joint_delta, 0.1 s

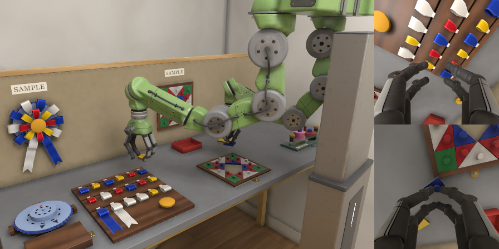R joints -17 -9 31 94 113 155 59, 426 -93 932, 1 -1 -100, 31 95 -1, 8, tips 18 -10 147, 18 13 147, -18 4 146, -18 -6 146. L joints 27 -5 57 61 119 149 -66, 469 398 986, 0 0 -100, 93 37 0, 33, tips 18 24 146, 18 -24 146, -18 -24 147, -18 24 146. Torso joints 807. Base. Camera -396 1017 1452, 67 -67 -31, -71 -71 0

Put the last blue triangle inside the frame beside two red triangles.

R426503464535496510627492t500512495i500481492m500485492r500514493 Lt500500501i500500500m500500500r500499500 B500500500
